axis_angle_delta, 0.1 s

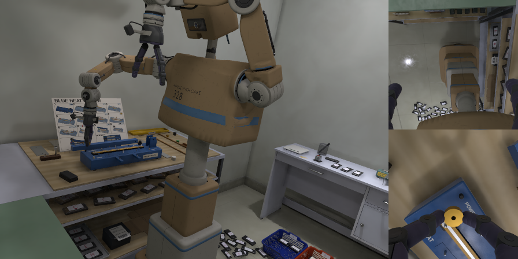R 278 -480 124, 0 0 -100, -59 -81 0, 18, tips 0 -17 146, 0 17 146. L 342 59 524, 0 0 -100, 0 -100 0, 126, tips 0 75 146, 0 -74 147. Base. Camera 821 755 600, -69 -67 -25, -72 68 15

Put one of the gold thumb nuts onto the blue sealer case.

right position: -1.0 1.5 -0.2; rotation: 0.02 0.01 1.00 23.9; gripper: 0.3; thumb: 0.0 1.3 -0.5; index: 0.0 -1.9 -0.8
base: 0.0 0.0 0.0
